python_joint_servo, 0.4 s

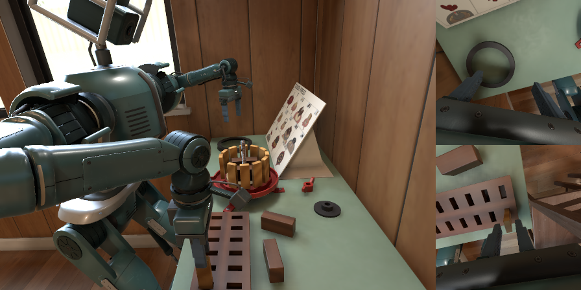R joints 116 68 -124 131 -89 77 -128, 335 -265 115, 0 0 -100, 15 -99 0, 26. L joints 115 110 -103 128 -90 103 -1, 257 450 169, 1 -1 -100, -35 -94 0, 91. Torso joints 331. Base. Camera 487 -607 480, -26 89 -38, 97 24 -10
right.servo_j([2.016, 1.182, -2.158, 2.293, -1.560, 1.336, -2.233])
right.gripper.move(0.026)
left.servo_j([2.016, 1.917, -1.796, 2.229, -1.563, 1.802, -0.026])
left.gripper.move(0.091)
torso.move(0.331)
base.move(0.000, 0.000, 0.000)

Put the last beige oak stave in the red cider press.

right.servo_j([1.965, 1.166, -2.176, 2.290, -1.616, 1.296, -2.199])
right.gripper.move(0.000)
